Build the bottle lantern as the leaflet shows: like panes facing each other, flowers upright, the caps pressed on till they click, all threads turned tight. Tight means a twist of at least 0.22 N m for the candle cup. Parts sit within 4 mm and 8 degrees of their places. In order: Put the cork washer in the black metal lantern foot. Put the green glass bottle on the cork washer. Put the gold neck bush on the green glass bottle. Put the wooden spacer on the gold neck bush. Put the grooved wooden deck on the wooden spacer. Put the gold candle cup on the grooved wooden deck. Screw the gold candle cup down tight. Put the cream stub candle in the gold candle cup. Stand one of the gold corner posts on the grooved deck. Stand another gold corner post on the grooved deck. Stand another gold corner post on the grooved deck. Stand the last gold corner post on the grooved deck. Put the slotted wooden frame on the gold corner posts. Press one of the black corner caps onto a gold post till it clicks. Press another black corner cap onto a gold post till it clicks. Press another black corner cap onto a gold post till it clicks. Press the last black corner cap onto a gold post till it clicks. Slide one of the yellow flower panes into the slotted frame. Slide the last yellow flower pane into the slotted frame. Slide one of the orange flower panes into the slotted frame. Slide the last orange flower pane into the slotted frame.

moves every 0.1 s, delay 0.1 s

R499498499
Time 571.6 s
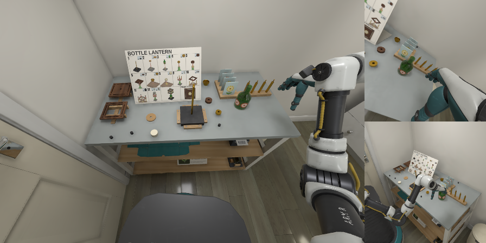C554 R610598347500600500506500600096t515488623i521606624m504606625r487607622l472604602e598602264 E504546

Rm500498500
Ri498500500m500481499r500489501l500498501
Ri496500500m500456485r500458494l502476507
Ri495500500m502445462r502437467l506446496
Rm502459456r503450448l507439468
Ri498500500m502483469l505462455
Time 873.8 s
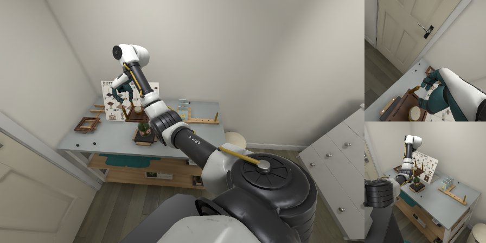C548 R435603376501600499400501491027t515526625i524568625m506568625r490540566l479539560e492592320 E459546

R559504517500521500500
R558510517500521499500
R556513517500520499500
R556517517500520500500
R557520517500521500500
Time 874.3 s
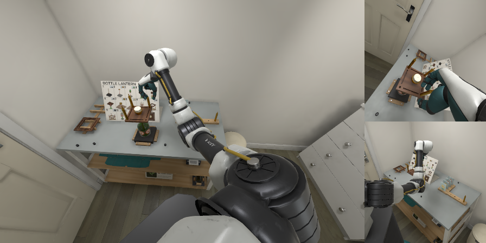C548 R463607385501600499403501526028t515525625i524568625m506568625r490540566l479539560e515603324 E459546

R556522517500521500500
R554523516500520500500
R553524516501520500500
R554525516501521499500
R554524516500521500500
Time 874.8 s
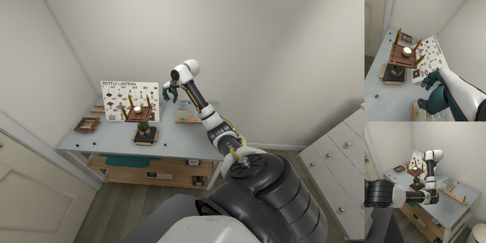C548 R489618394500600499418501557028t515525625i524568625m506569625r490540566l479539560e545608323 E459546

R554525516500521500500
R554525516501521500500
R553525516501521499500
R554525516501521499500
R553525516500520500500
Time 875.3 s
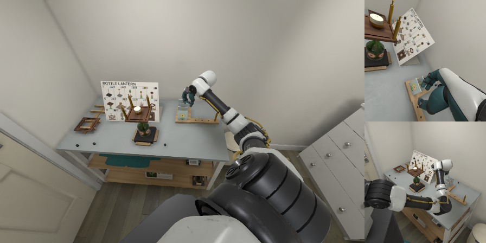C548 R512630402500600499439501580028t515525625i524568625m506569625r490540566l479539560e570602317 E459546

R555526516500521500500
R554525516501521500500
R554525516501520499500
R553525516501520499500
R554525517500520500500
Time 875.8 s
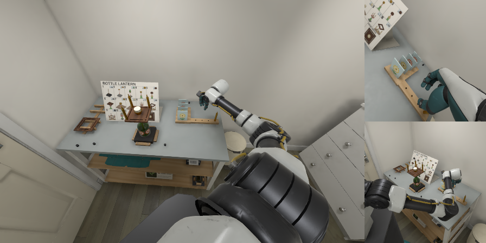C548 R540644412500600499473501596028t515525625i524568625m506569625r490540566l479539560e580597314 E459546

R552525516500519500500
R547522514500516499500
R538518511501513499500
R524511506501509499500
R510504502
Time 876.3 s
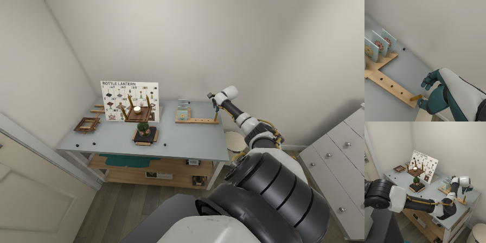C548 R564655420500600499502501600028t515525625i524568625m506569625r490540566l479539560e575600315 E459546

R502499499
hold
hold
R499498499
R499500499
R499508498
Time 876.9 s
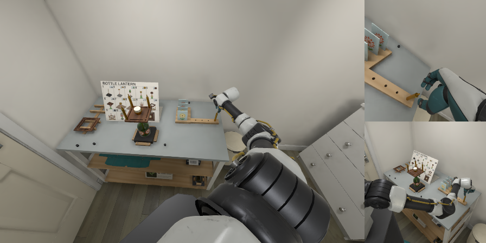C548 R567657421500600500505500600028t515525625i524568625m506569625r490540566l479539560e574600315 E459546

R500518498
R500527498
R500530498
R499529498
R499525498
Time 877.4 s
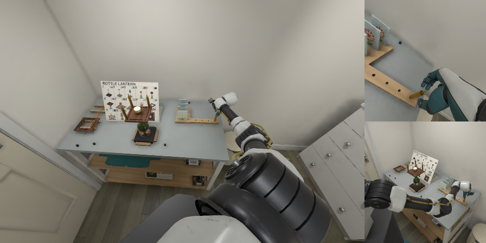C548 R567667420500600500505500600028t515525625i524568625m506569625r490540566l479539560e568605316 E459546

R499516498
R500507498
R500500498
R500498498
hold
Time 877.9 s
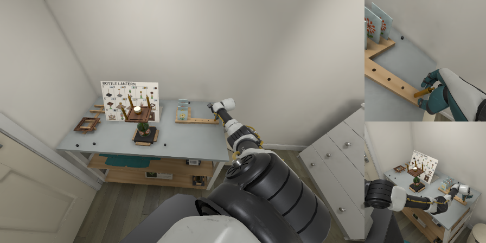C548 R567675420500600500505500600028t515525625i524568625m506569625r490540566l479539560e562607317 E459546

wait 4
R499497498
hold
hold
hold
Rt500507500i500496500m500495500
hold
Rt500506500i500496500m500495500
Rt500505500i500496500m500495500
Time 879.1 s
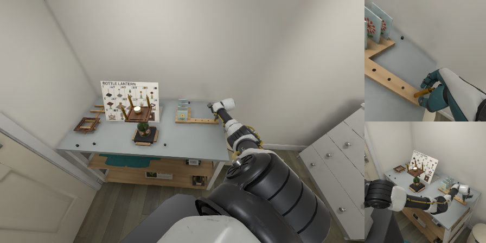C548 R567675420500600500505500600018t515531625i524565625m506564625r490540566l479539560e562607317 E459546

Rt500505500i500496500m500495500
Rt500505500i500495500m501495500
Rt500505500i500495500m501495500
Rt500501500i500495500m500495500
Rt500504498i499499499m500499499
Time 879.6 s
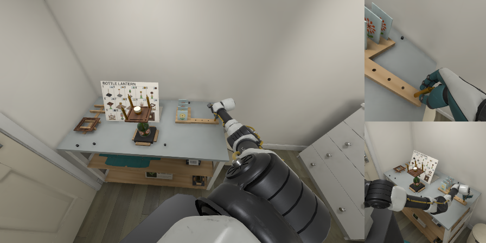C548 R567675420500600500505500600008t515536625i524559626m507558626r490540566l479539560e562607317 E459546

Rt501509497i499498499m499498498r500501498l500500498
R500494498t501510497r500500497
R499489498i499497499m500497499l501500497
R500484498t501507498i499496499r500500497
R499482498t500506498i499495498r500500497l501501498
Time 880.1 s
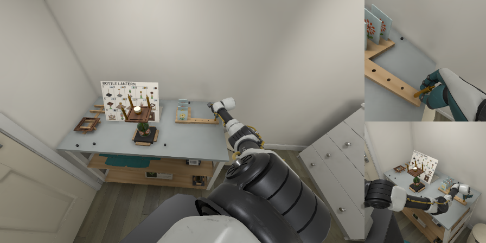C548 R567673420500600500505500600006t515538624i524560626m506558625r490540564l479539557e563607317 E459546

R499484498r500500497l500500498
R499488498
R499493498i499496499r500500497l500500498
hold
hold
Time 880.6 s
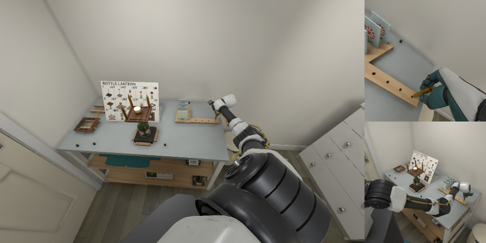C548 R567668420500600500505500600006t515537624i524559625m506557625r491540559l479540554e567605316 E459546

Rr499501499l500501499
hold
R498496497
R487491492500498500500r500502499
R474485486501496500500
R460479479501495500500
R453475474501494500500
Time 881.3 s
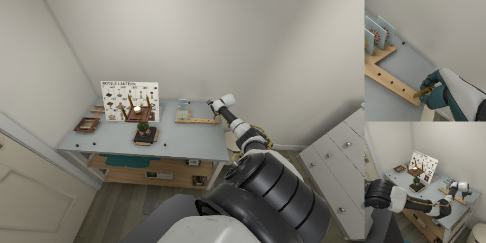C548 R564667419500600500504500600006t515537624i524559625m506557625r490542558l478541553e571606313 E459546

R448474472500493500500
R448474473500493500500
R448474474500493501500
R448474474500493501500
R448474474500493500500
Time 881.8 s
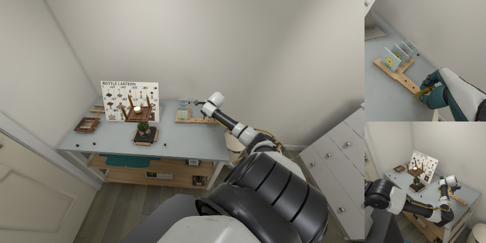C548 R542656407501600502494499600006t515537624i524559625m506557625r490542557l478541552e577606308 E459546

R447473474500493500500
R447474474500493500500
R448474474500493500500
R448475474501493500500
R448474474501493500500
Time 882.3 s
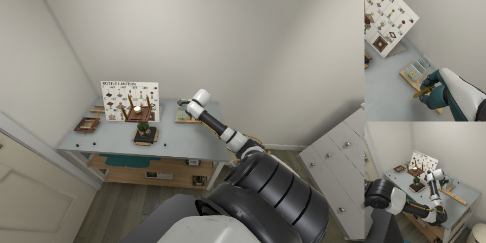C548 R515643394500600502481498598006t515537624i524559625m506557625r490542557l478541552e568615306 E459546

R448474474500493500500
R448474474500493500500
R448474474500493500500
R448474473501493500500
R448474473501493500500
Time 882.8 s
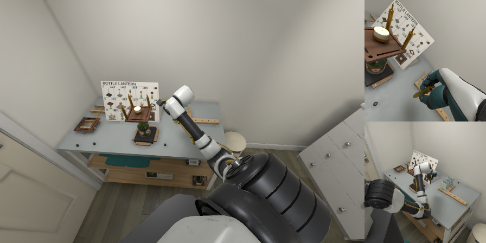C548 R491631382500600503470497595006t515537624i524559625m506557625r490542557l478541552e540626303 E459546

R449475473500493500500
R449474474500493500500
R450474474501493500500
R455477477501494500500
R463481480500495500500
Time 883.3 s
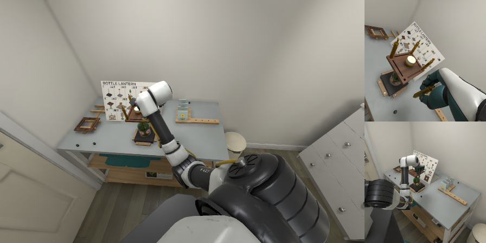C548 R466619369499600504459496591006t515537624i524559625m506557625r490542557l478541552e505626295 E459546

R477487487500497500500
R489493493500498500500
hold
Rt499506498m500497498
hold
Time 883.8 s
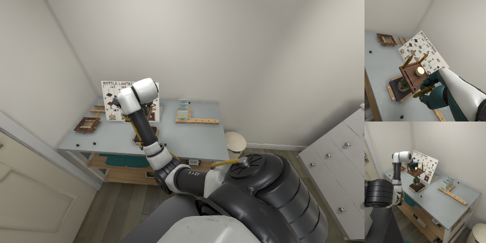C548 R456614364499600505455496589006t515537624i524559625m506557625r490542557l478541552e493622290 E459546

hold
hold
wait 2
R500499499
hold
hold
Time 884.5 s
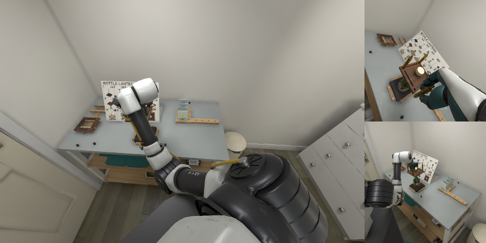C548 R456615364499600505455496589006t514537624i524559625m507557625r490542557l478541552e493622290 E459546

hold
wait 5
R496502507500500501500
R493505515499500502500
R491507520498500503500
R491507519498500503500
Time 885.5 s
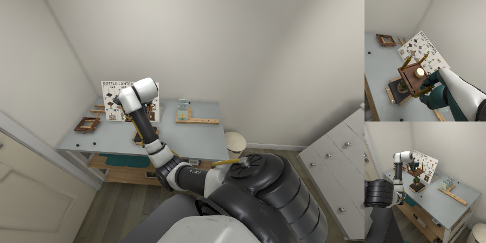C548 R454616368498600504455496589006t514537624i524559625m507557625r490542557l478541552e494621292 E459546

R494507512
R497506504
R500504498
R500502497
hold
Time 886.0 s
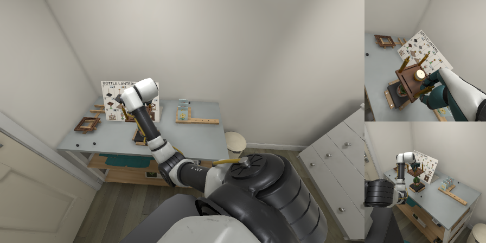C548 R452620372496600502455496589006t514537624i524559625m507557625r490542557l478541552e496621295 E459546

hold
hold
R500500499
R500501499
R500501499
R500501499
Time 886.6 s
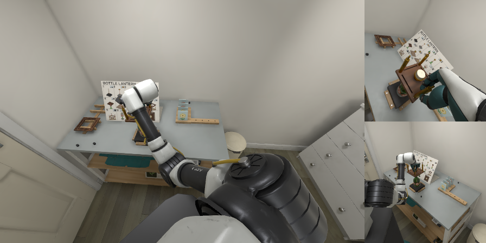C548 R452621372496600502455496589006t514537624i524559625m507557625r490542557l478541552e497621295 E459546

R500503499
R500504498
R500505498
R500504498
R500502499t501506499m499498500
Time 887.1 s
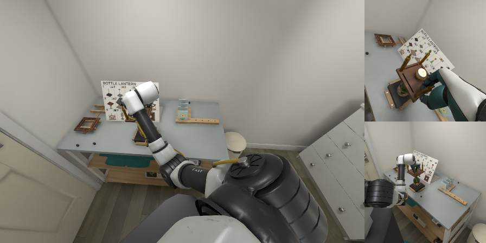C548 R452623372496600502455496589006t514537624i524559625m507557625r490542557l478541552e498622294 E459546

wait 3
Rt501505498i500497499
Rt500502500i500499500m500499500
Rt500499500i500501500m500501500
Rt500497500i500503500m500504500
Rt500495500i500505500m500506500
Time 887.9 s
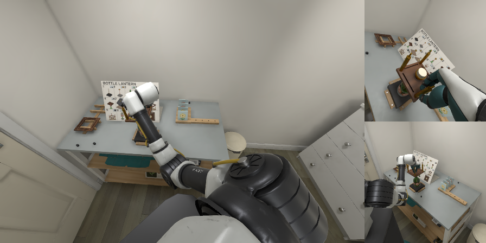C548 R452624373496600502455496589007t514536625i524560626m506557626r490542557l478541552e498622294 E459546

Rt501492500i500507500m500507500r500499504l500500502
Rt501495500i500503500m500504500
Rm501502500r500499503l500498505
R500497498i500498500r500500502
R500489498r500500502l501499504
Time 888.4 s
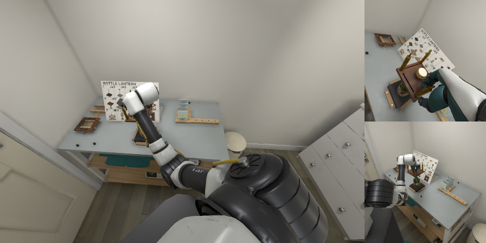C548 R452624372496600502455496589021t515529625i524565625m506565625r490541561l478540555e498622294 E459546

R499479499r500500502
R499468499r500500502
R500465499r500500502l500500501
R500466499
R500471499
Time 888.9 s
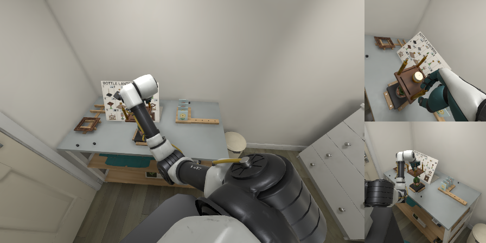C548 R452615372496600502455496589020t515529625i524564626m507565625r490541564l479539559e495618297 E459546

R500481498r500499501
R500489498
Rr500499501
hold
hold
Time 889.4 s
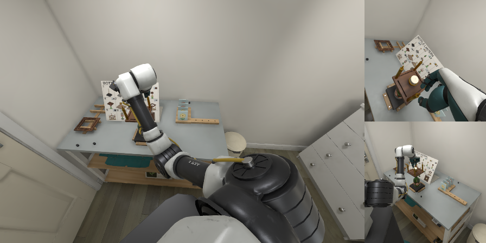C548 R452607372496600502455496589020t515529625i524564626m507565625r490540566l479539560e492615300 E459546

R500487499t500495500i500505500m500505500
R500478499t500489500i500511500m500511500
R500477499
R500488498
hold
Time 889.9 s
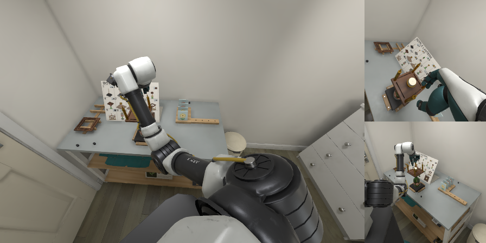C548 R452601373496600502455496589040t515520625i524574626m507575625r490540566l479539560e490611303 E459546

hold
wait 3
B503502500
B507504500
B512507500
B518510500
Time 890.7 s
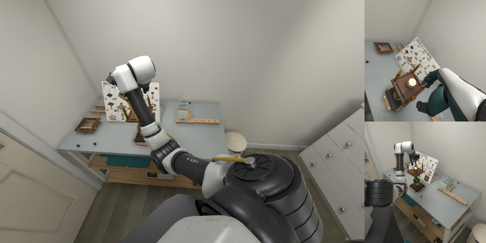C548 R452600373495600502455496589042t515518625i524575626m507576625r490540566l479539560e489611303 E459546

B523514500
B528517500
B532520501
B537522501
B540524501
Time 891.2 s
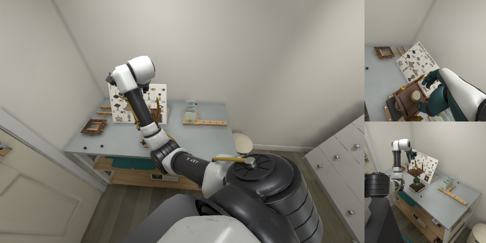C548 R452600372495600502455496589042t515518625i524575626m507576625r490540566l479539560e489611303 E459546

B543526500
B547528500
B548529500
B551530501
B552531501
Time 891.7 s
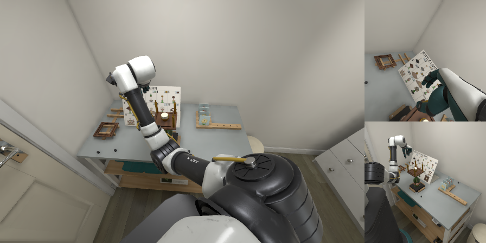C548 R452600372496600502455496589042t515518625i524575626m507576625r490540566l479539560e492611302 E459546

B553531501
B553532501
B553532500
B552531500
B551531500
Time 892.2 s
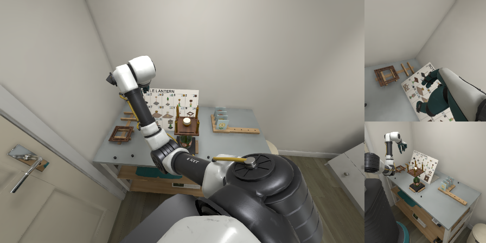C548 R452600372496600502455496589042t515518625i524575626m507576625r490540566l479539560e493611302 E459546

B548529501
B546528501
B544526501
B540524500
B536521500
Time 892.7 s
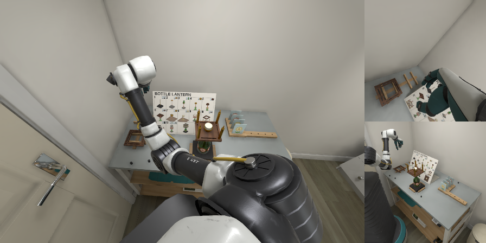C548 R453600372496600502455496589042t515518625i524575626m507576625r490540566l479539560e491611303 E459546

B532519500
B527516501
B523514501
B517510500
B512507500
